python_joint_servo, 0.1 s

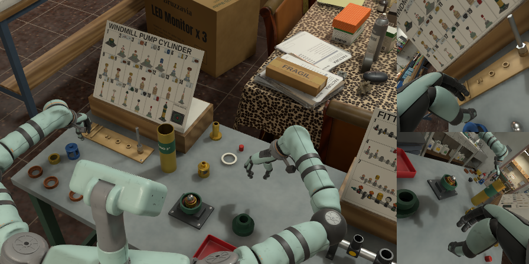R joints 68 78 -44 82 149 -94 -34, 548 -329 111, 0 0 -100, 17 99 0, 31, tips 13 18 105, 20 61 106, 5 61 106. L joints 89 66 -67 77 95 -67 45, 689 282 111, 0 0 -100, -99 15 0, 25, tips 13 -21 104, 20 -58 105, 5 -58 105. Torso joints 166. Base. Camera -414 -245 1214, 72 8 -69, 10 -100 -1
right.servo_j([1.189, 1.364, -0.768, 1.431, 2.594, -1.647, -0.594])
right.gripper.move(0.031)
right.move_thumb(0.013, 0.018, 0.105)
right.move_index(0.020, 0.061, 0.106)
right.move_middle(0.005, 0.061, 0.106)
left.servo_j([1.548, 1.149, -1.173, 1.348, 1.659, -1.172, 0.792])
left.gripper.move(0.025)
left.move_thumb(0.013, -0.021, 0.104)
left.move_index(0.020, -0.058, 0.105)
left.move_middle(0.005, -0.058, 0.105)
torso.move(0.166)
base.move(0.000, 0.000, 0.000)

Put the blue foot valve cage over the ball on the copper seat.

left.servo_j([1.560, 1.157, -1.172, 1.347, 1.668, -1.192, 0.810])
